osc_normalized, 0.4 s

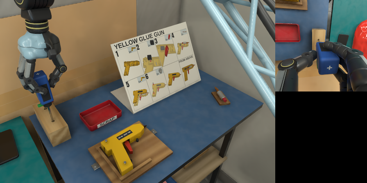R 884 51 986, 1 14 -99, 9 99 14, 36, tips 0 -21 174, 30 14 175, 0 38 180, -30 16 176. Camera 233 230 1407, 59 -53 -60, -67 -74 -1

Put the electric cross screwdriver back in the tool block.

[0.005, -0.002, -0.282, -0.002, 0.006, -0.001, 0.73, 0.000, -0.017, 0.013, 0.000, 0.000, 0.000, 0.000, 0.043, 0.015, 0.000, 0.011, 0.010]
